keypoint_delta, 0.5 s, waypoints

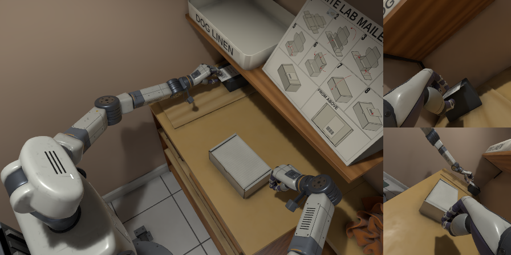R 212 987 438, -18 98 8, -53 -17 83, 0, tips 15 41 124, 21 51 126, 4 49 125, -13 51 122, -27 53 109. L 44 1005 1009, 73 58 37, -52 82 -26, 14, tips 15 -26 124, 16 -67 125, 6 -43 74, -10 -40 66, -21 -39 60. Base. Camera 1894, -6 81 58, 100 8 0

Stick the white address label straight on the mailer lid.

R500499500502502497497500505t500503499i500496499m500499499r500501500l500500500 L506502504502496501498504499t500496500i500501500m500500500l500500500 B500499500
